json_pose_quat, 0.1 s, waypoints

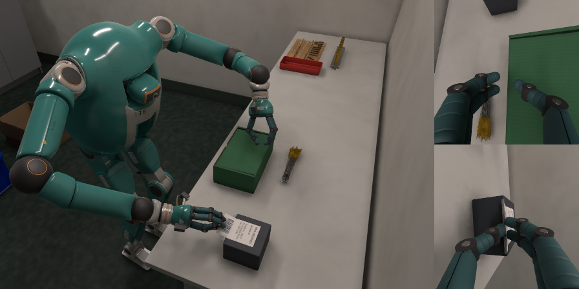R 597 -246 85, 86 46 -23, 25 2 97, 0, tips 0 -8 145, 12 5 147, -12 6 146. L 573 104 146, 32 -46 -83, -95 -11 -31, 21, tips 0 20 145, 12 -18 147, -12 -18 147. Base. Camera 900 -790 894, -39 67 -63, 87 50 0
{"right": {"position": [0.597, -0.246, 0.085], "rotation": [0.290, 0.438, 0.652, 0.546], "gripper": 0.000, "thumb": [0.000, -0.008, 0.145], "index": [0.012, 0.005, 0.147], "middle": [-0.012, 0.006, 0.146]}, "left": {"position": [0.573, 0.104, 0.146], "rotation": [0.056, 0.688, -0.663, 0.289], "gripper": 0.021, "thumb": [0.000, 0.020, 0.145], "index": [0.012, -0.018, 0.147], "middle": [-0.012, -0.018, 0.147]}, "base": [0.000, 0.000, 0.000]}

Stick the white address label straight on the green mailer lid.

{"right": {"position": [0.600, -0.233, 0.145], "rotation": [0.288, 0.443, 0.653, 0.542], "thumb": [0.000, 0.001, 0.141], "index": [0.012, -0.003, 0.143], "middle": [-0.012, -0.003, 0.143]}, "left": {"position": [0.573, 0.103, 0.146], "index": [0.012, -0.019, 0.146], "middle": [-0.012, -0.019, 0.147]}}
